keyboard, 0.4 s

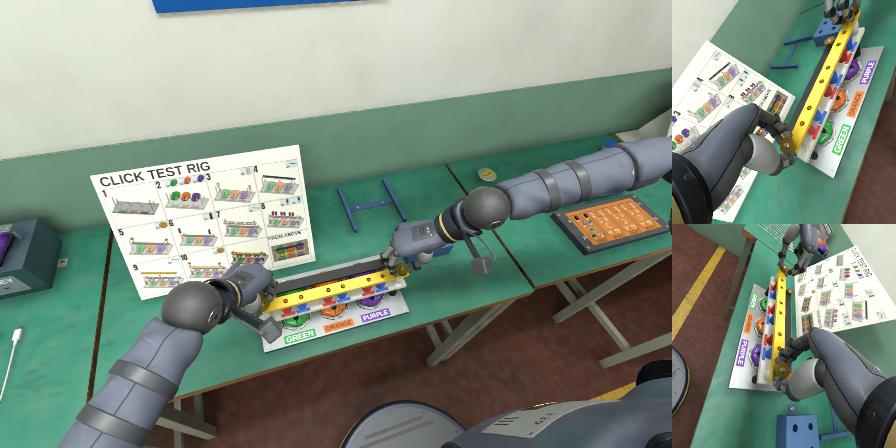R 171 610 349, 0 100 0, -100 0 5, 18, tips 13 30 124, 24 62 125, 7 64 125, -10 40 59, -21 40 54. L -118 610 264, 0 100 0, -35 0 -94, 18, tips 17 -30 124, 24 -65 126, 6 -62 125, -10 -41 59, -21 -40 54. Base. Camera 742, 4 79 61, 100 -5 0

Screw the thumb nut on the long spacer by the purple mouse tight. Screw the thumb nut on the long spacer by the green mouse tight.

R> f1 s1 e16 x15 thumb 2 1 -1 ring 0 1 -2 little 0 1 -1 L> f1 e15 x16 thumb 0 -1 -1 index 0 1 0 middle 0 1 -1 ring 0 -1 -2 little 0 -1 -1
